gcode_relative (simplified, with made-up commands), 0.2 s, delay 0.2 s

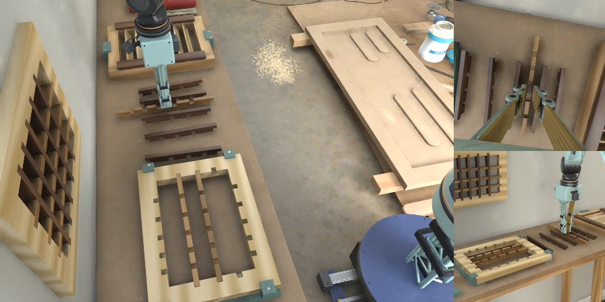R 865 -495 49, 0 0 -100, 5 -100 0, 20. Camera 861 376 825, -14 -62 -77, -98 21 1

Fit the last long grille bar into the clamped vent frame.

G91 G1 X0.1 Y-0.1 Z-2.7 A0.0 B0.0 C0.0 S0.0
